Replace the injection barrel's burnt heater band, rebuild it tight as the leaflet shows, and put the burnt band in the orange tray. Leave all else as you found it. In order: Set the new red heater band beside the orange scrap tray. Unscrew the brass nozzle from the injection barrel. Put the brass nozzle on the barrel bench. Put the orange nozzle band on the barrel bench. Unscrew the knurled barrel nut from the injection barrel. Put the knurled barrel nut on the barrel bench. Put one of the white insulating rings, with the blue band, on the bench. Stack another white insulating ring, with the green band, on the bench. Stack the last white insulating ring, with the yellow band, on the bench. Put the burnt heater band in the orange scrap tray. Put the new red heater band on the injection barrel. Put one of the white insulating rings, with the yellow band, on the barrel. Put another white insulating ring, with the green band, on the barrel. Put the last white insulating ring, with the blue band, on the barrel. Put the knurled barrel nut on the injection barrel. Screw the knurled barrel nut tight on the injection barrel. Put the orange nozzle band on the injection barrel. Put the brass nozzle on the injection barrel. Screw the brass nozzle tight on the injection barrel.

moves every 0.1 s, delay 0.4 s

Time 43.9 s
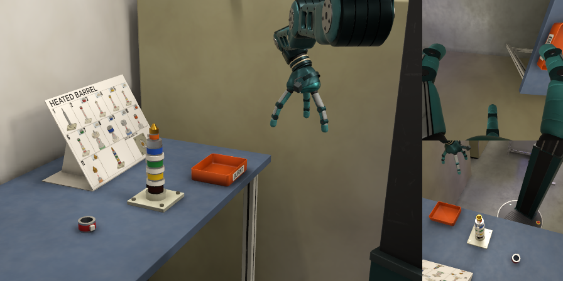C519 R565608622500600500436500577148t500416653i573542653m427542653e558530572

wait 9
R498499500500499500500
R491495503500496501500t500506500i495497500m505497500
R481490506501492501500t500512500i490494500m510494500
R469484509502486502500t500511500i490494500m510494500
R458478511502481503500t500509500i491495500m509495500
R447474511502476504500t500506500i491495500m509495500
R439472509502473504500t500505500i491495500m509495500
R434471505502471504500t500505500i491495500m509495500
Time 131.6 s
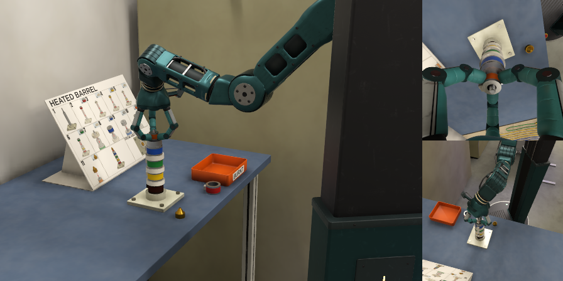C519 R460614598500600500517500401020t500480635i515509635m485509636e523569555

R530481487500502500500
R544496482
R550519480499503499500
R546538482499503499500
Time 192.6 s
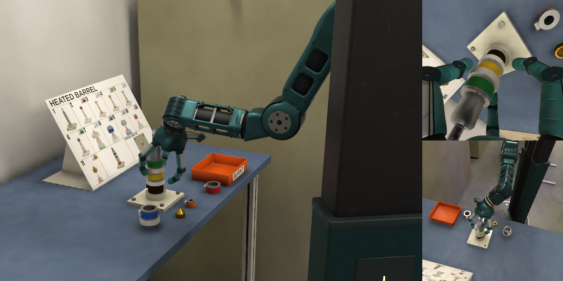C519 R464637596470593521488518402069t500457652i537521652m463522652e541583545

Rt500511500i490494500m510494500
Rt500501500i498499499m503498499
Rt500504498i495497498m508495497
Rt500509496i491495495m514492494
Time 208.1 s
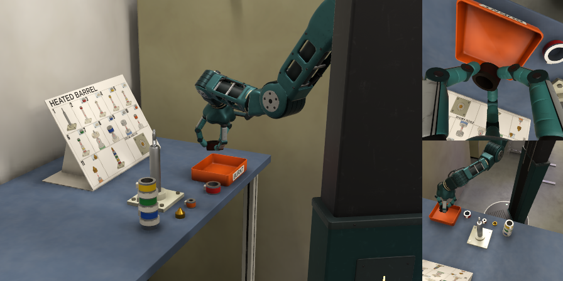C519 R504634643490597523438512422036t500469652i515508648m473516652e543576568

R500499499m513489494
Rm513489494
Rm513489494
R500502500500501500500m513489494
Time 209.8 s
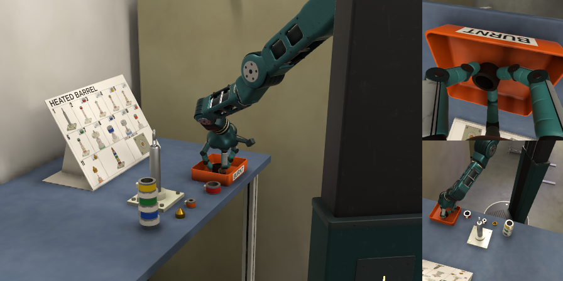C519 R507654646495597524424512436035t500469652i514508647m473515652e532562581

R501501500499497500500i501501500
R501501500499497500500t500499500i502501501m499501500
R500500501500497500500t500498500i503502501m498501500
R500498500500497500500t500495500i507504502m496502500
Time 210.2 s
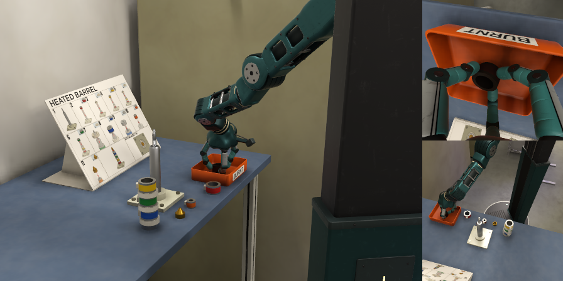C519 R507654646495597524425512435037t500468652i514508647m473516652e532563580

R500490500500499500500t500495500i512507503m496502500
R500481500500501500500t500498500i513507504m498501500
R500469498500503500500i510506503
R500462494
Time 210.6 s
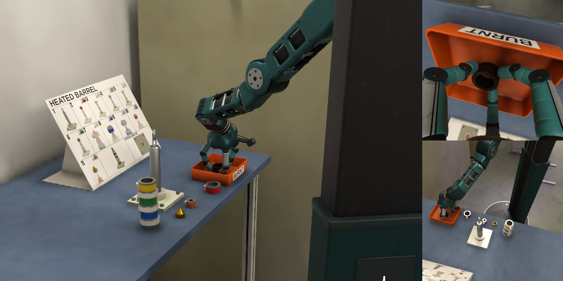C519 R507654646494597523427512432042t500466652i516509648m470517652e535566578

R499467483500491500500i503502501
R498478470499478499500
R498490458498468498500
R497496454498463498500
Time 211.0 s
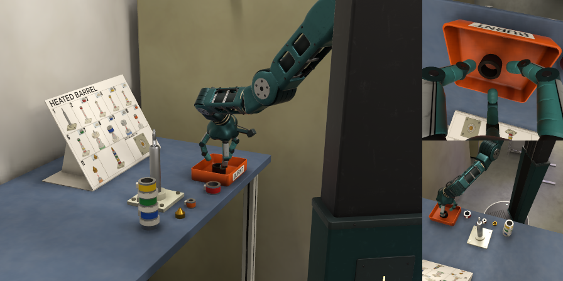C519 R507645645495597523426512434056t500462652i530517652m468519652e538571574

R498501453499461498500
R498504457499461499500
R498511464498462499500
R498517473498465499500
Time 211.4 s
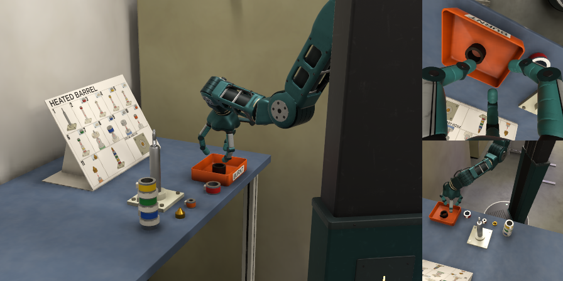C519 R506637633489598519451512414058t500462652i531518652m468519652e548581561

R499520485499473500500
R500518494499482500500
R500511499499490500500
hold
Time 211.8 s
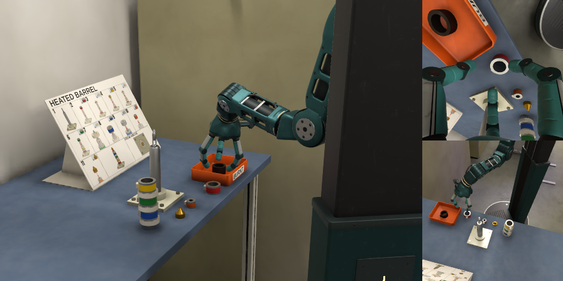C519 R505639616484598510503510401058t500462652i532518652m468519652e561588547

hold
R500500500
R500502500500501500500
R500508499500502500500
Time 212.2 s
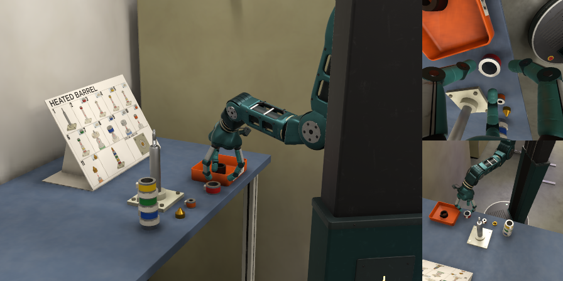C519 R505645613482598505526509404058t500462652i532518652m468519652e564589544

R500515499500503500500
R500519499500503500500
R500518499500503500500
R500515499
R500512500500501500500
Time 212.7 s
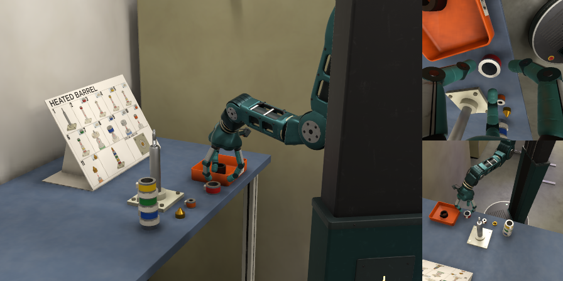C519 R505646613482598505525509404058t500462652i532518652m468519652e564589544

R500507500
R500503500
hold
hold
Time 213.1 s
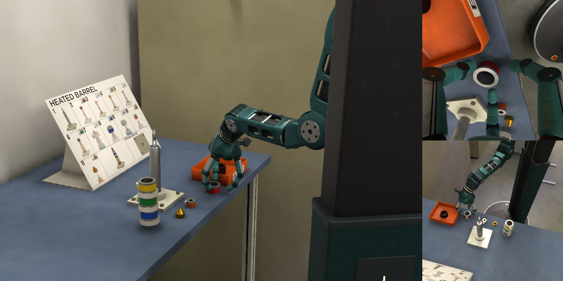C519 R505654612483598505522509403058t500462652i532518652m468519652e564589545

R501500500501500502500t500503500i498499500m502499500
R501501500502500504500t500508500i493496500m507496500
R501501500502500507500t500512500i490494500m510494500
R501502500503500509500t500502499i497498499m503498499
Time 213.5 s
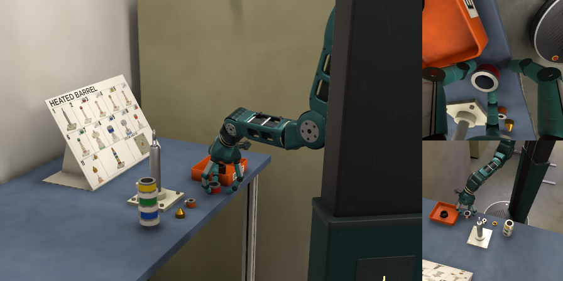C519 R505655612483598505521509403058t500462652i532518652m468519652e563589545

R501503499503500510500t500505498i496498498m508495497
R501503499503500509500t500509496i492495496m514492494
R500502500502500507500t500511496m514492494
R500500501t500514496i491495497m515491494
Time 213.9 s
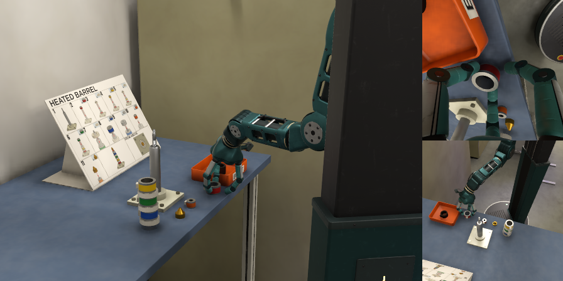C519 R505656613476597507521513403045t500469653i524514652m471516653e565589543

R500490500
R499478500
R497462499500501500500i499499500
R494450498500502500500
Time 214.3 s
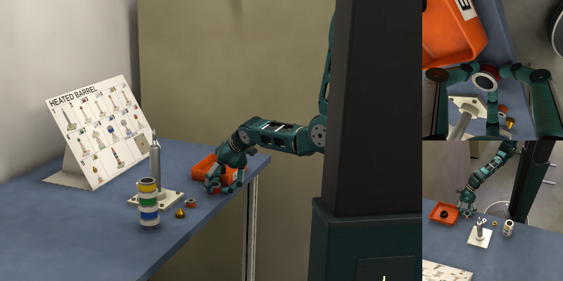C519 R505656612465593511519518403038t500468652i517510648m473516652e569590540

R489439496500505500500
R484434494500506500500
R480430493500507500500
R477431492500508500500
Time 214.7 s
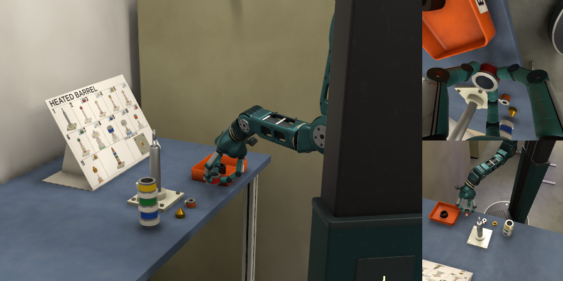C519 R504645612465593511518518403036t500469652i514508648m473516652e570590539

R470434490499509500500
R462441486499509500500
R450456482499508500500
R442474478500507500500i498499499m514490495
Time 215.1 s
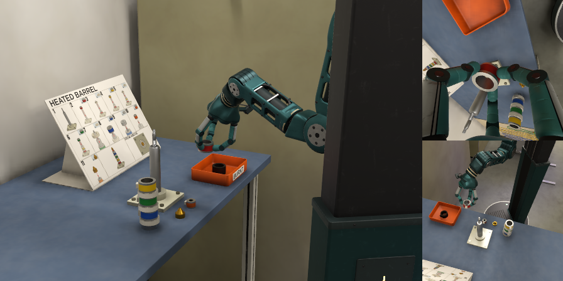C519 R498619610466593515509519402036t500469652i514508648m473516652e566590541

R444491479500506500500m514490495
R452501482500506500500m515490495
R468508488m515490494
R482510493m515490494
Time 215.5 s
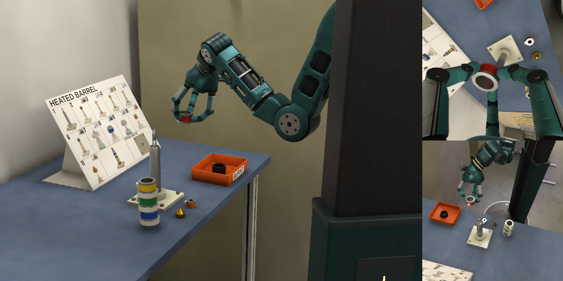C519 R481598604468593518497518402036t500469652i514508648m473516652e549585548

R494508497m515490494
Rm515490494
Rm515489494
Rm514489494
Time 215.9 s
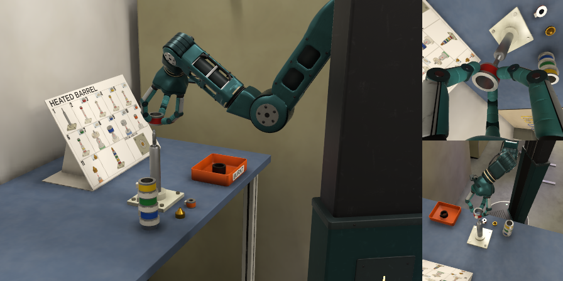C519 R464599597470593520491519402036t500469652i514508648m473516652e535579548

R500502500i498498499m514489494
R500511500i498498499m514489494
R500521500i499498499m514489494
R501531500m514489494
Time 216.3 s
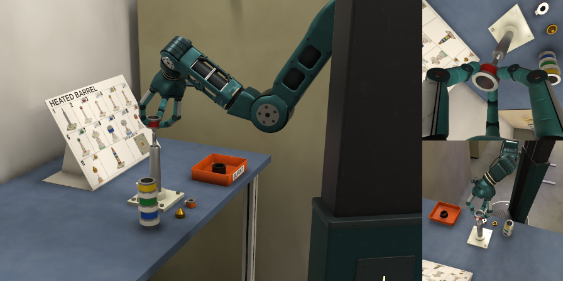C519 R463600597470593520491518402036t500469652i514508648m473516652e535579547

R501536500i499498499m514489494
R501534500i499498499m514489494
R500530500500500501500i499498499m514489494
R500532500502500503500i499498499m514489494
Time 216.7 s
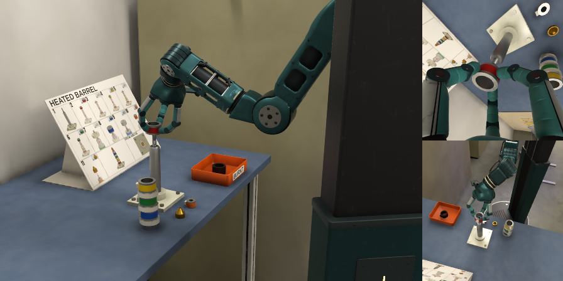C519 R463606597470593520491518402036t500469652i514508648m473516652e536580547

R501539499503500505500m514489494
R500544499504500506500m514489494
R500546500503500505500m514488494
R500544500502500503500m514488494
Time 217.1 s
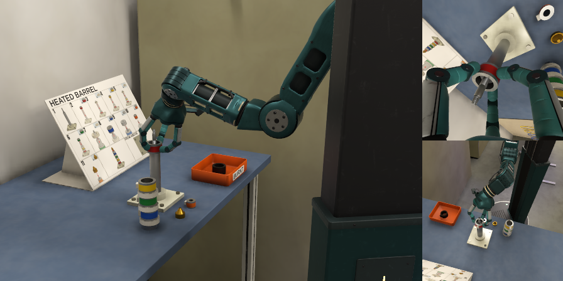C519 R463620597469593520491518402036t500469652i514508648m473516652e540582546

R500538500m514488494
R499528500m514488494
R499520500m514488494
R499510500i499498500m514488494
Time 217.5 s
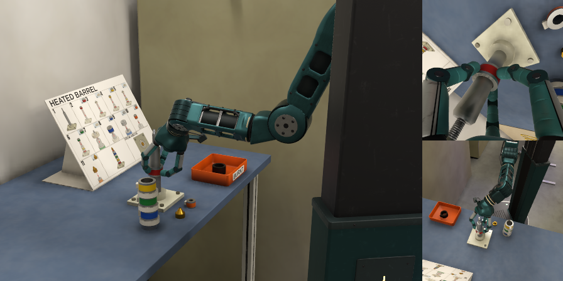C519 R463638597463590524490522403036t500469652i514508647m473516652e544584544

Ri499498500m514488494
R500501500i498498499m513488494
Ri498498499m513488494
Rt500510497i499498499m510491496
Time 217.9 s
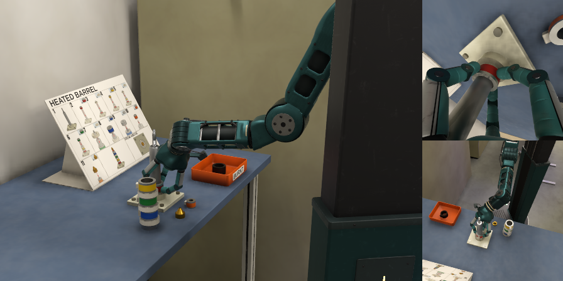C519 R463649597463589525490522403036t500469653i514508647m473516652e543584544

R500501500500499500500t500503499i500499500m504497499
R500501500500498500500t500499500i501500500m499500500
R500501501500497500500t500499500
R500500501500497500500t500499500i502501501m499501500
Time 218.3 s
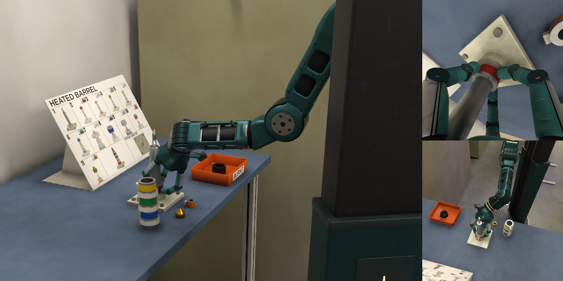C519 R463649597462589525490522403036t500469653i514508648m473516652e543584544

R500500501500497500500t500498500i503502501m498501500
R502499500500497500500t500495500i509505502m495503500
R508496495500499500500t500489500i521512504m491505500
R517491488500501500500t500492500i526515504m493504500
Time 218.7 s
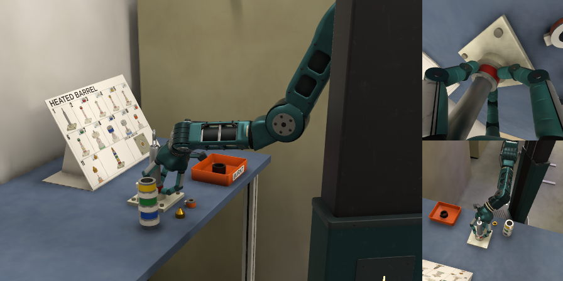C519 R463649597462589524492522403039t500467653i515509647m471517653e543584544

R526485480500503500500
R533479472500503500500i506504501
R531476458500498499500i499499501
R526476445500492499500
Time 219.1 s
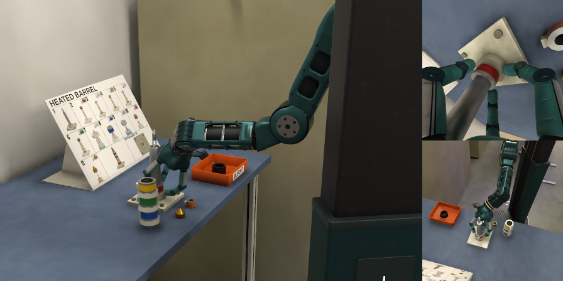C519 R465648595461589523495522403060t500458653i528516651m465520653e546585544

R518478437499487499500i498499500
R511480437499484499500
R497483447499483498500
R486487461499484498500
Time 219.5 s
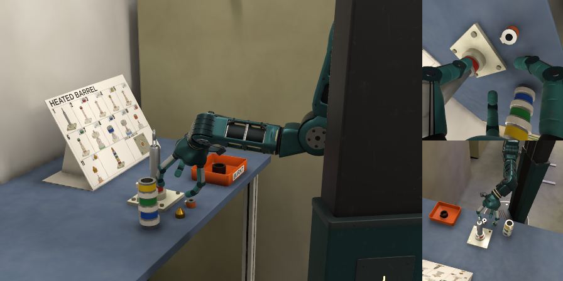C519 R477639582462589523495523403071t500456653i539523653m463522653e561589537

R479492480499488499500
R480497495499492500500
R487499501
R495500501499499500500
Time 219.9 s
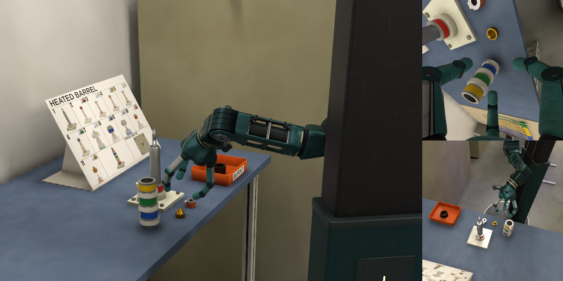C519 R480631558459590514516522404070t500456653i538522653m463522653e572591533

hold
hold
R492505502
R482510504
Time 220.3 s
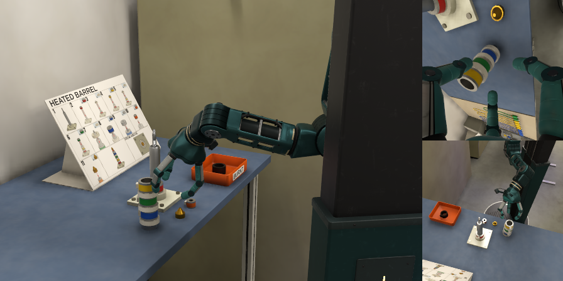C519 R473630555459591510525522406070t500456653i538522653m463522653e568590533

R478513505
R480513504
R485512503
R489510503
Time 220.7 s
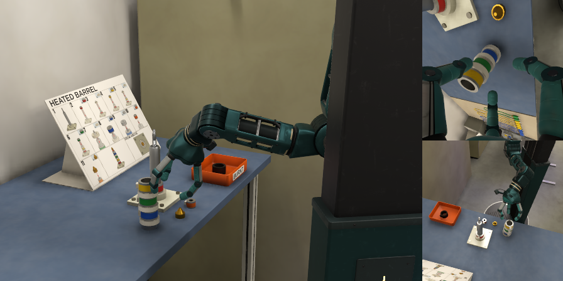C519 R472631556459591509525521406070t500456653i538522653m463522653e566590533

R494506502
hold
hold
hold
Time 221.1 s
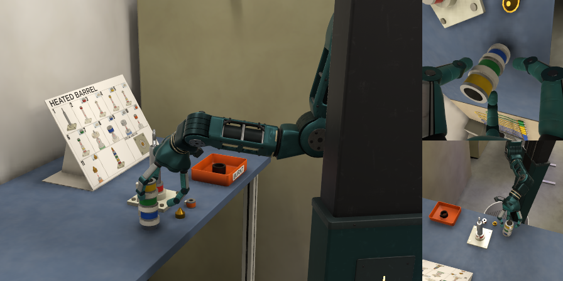C519 R464637557459591509525521406070t500456653i538522653m463522653e559589533

Rt500506500i495497500m505497500
Rt500512500i490494500m510494500
Rt500513500i489494500m511494500
Rt500502499i498499499m502499499
Rt500504498i496498498m507496497
Rt500509496i491495496m513493495
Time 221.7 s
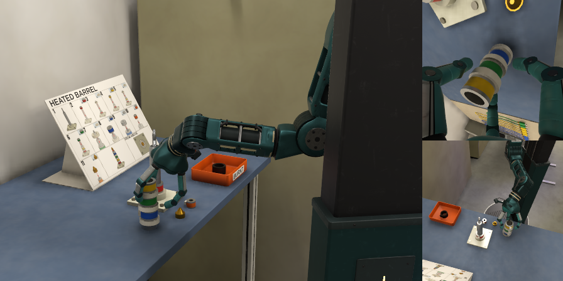C519 R463638558459591509525521406068t500458653i537521653m463521653e557589534

Rt500512496i489493496m514492495
Rt500514496i489494497m516491495
R500494500
R500485500i497498499
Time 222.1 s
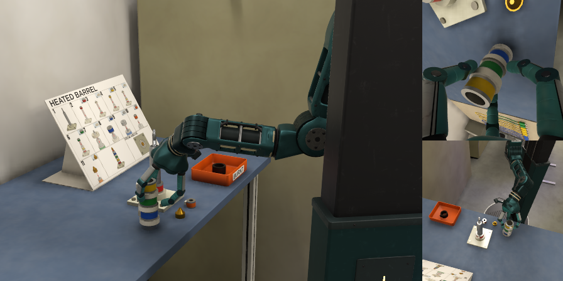C519 R463638558459591509525521406053t500464653i529517652m469518653e557589534

R500473501
R500462503500502500500
R500451508500506500500
R500443513500511500500
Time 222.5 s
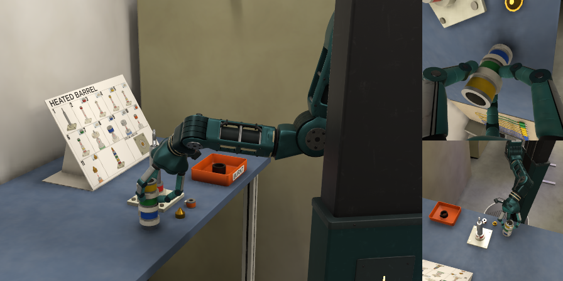C519 R463637558459591509525521406042t500466652i516509648m470517652e557589534

R500443524500515499500
R500448536500518499500
R500462548500519500500
R500479557500517500500
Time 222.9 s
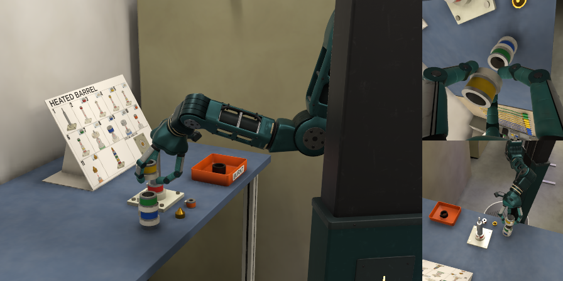C519 R463623559459590511522521405041t500466652i515509647m470517652e555588534

R501493557500515500500
R501501550501514500500
R501506536501510500500
R501510522
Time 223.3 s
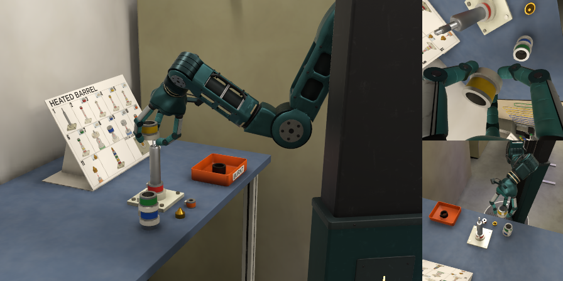C519 R463602573462591520499521402041t500466652i515509647m470517652e543584537

R501510510
hold
R500501501
hold
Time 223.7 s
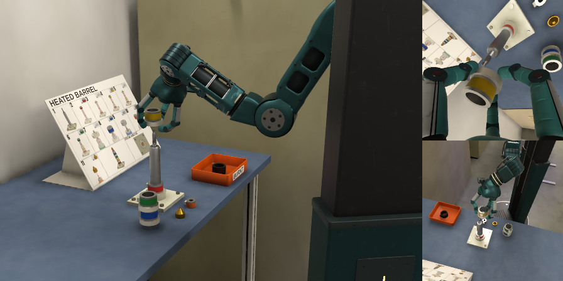C519 R463602593467591526481521404041t500466652i515509647m470517652e536581544

hold
R500509501
R499519501
R499529501
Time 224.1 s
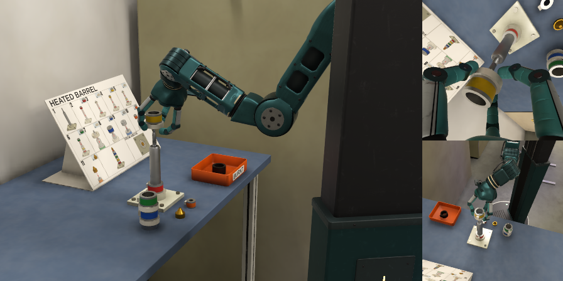C519 R463605596467591527480521404041t500466652i515509647m470517652e537581545

R499533501
R500532501
R501528500
R501527500
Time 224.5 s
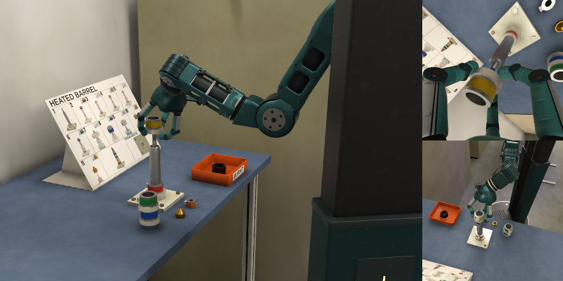C519 R463610597467591527480521404041t500466652i515509647m470517652e538581545

R500530500
R500535500
R500539500
R500537499
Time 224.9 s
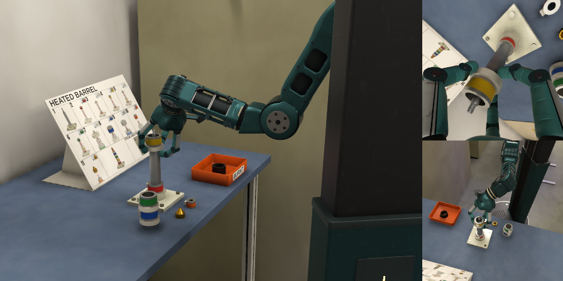C519 R463623597467591527480521404041t500466652i515509647m470517652e540582544

R500531500
R500523499
R501516500
R500511500i505503503m517491494
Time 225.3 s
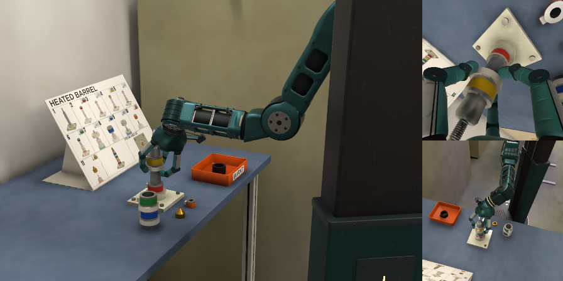C519 R463638597467591527480521404041t500466652i515509647m470517652e541583544

Ri507504506
hold
Ri508505507
Rt500510497i506504505m513492496
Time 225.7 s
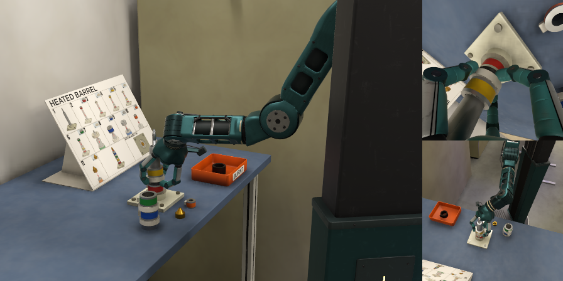C519 R463645597467590527480522404038t500466652i511507643m470517652e539582544

R499506501t500503499i502501502m504497499
R499503501t500499500i501500500m499500500
Rt500499500
Rt500498500i502501501m499501500
R499503500t500498500i503502502m498501500
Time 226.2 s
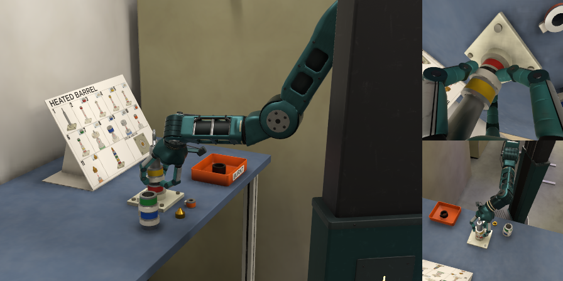C519 R463645597467590527480522404039t500466652i512507643m470517652e539582544

R499504500t500495500i510506505m495503500
R499505500t500493500i524514509m493504500
R499506500t500495500i531518511m496502500
Ri537521511
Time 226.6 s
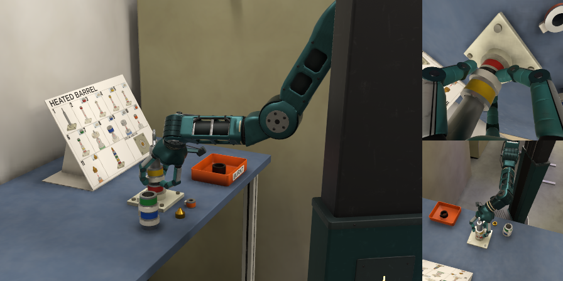C519 R463645597467591527480521404042t500463652i512507642m468519652e539582544

R502509499i540523510
Ri544525509
Ri547527508
Ri517510502
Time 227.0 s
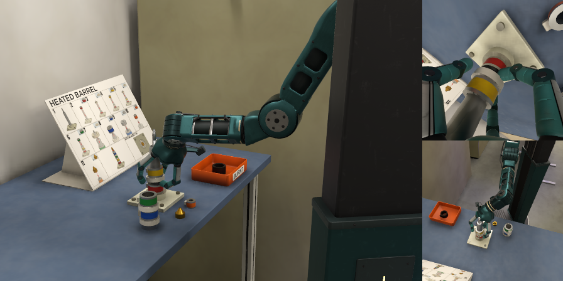C519 R462644597466590528480522404054t500457652i516509643m462522652e539582545

Ri487493500
Ri479488500
Ri485491499
hold
